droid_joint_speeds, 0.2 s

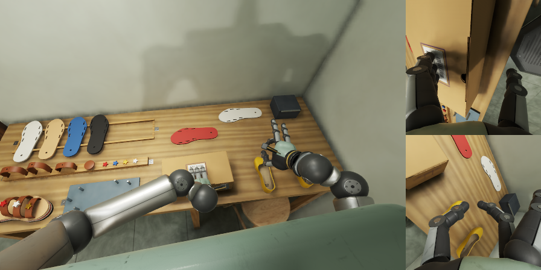R joints -28 15 22 131 -51 -47 78, 436 -308 1003, 69 10 -72, 67 -48 57, 15, tips 0 -17 145, 23 103 129, 0 15 147, -23 103 129. L joints 27 13 -76 99 -56 -84 132, 374 -44 872, 43 0 -90, -90 1 -43, 126, tips 0 76 145, 23 -77 145, 0 -77 145, -23 -78 145. Torso joints 915. Base. Head -10 56. Camera 122 -14 1630, 55 -10 -83, -17 -99 0

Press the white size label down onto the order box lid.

[-0.01, 0.00, 0.01, 0.01, 0.00, 0.01, 0.00, 0.88, 0.000, 0.000, 0.000, 0.000, 0.000, 0.000, 0.000, 0.000, 0.000, 0.000, 0.000, 0.000, -0.28, -0.03, 0.31, 0.19, -0.18, -0.27, -0.11, 0.00, 0.000, 0.000, 0.000, 0.000, 0.000, 0.000, 0.000, 0.006, 0.000, 0.000, 0.010, 0.003, 0.000, 0.000, 0.000, 0.00, 0.00, 0.00]
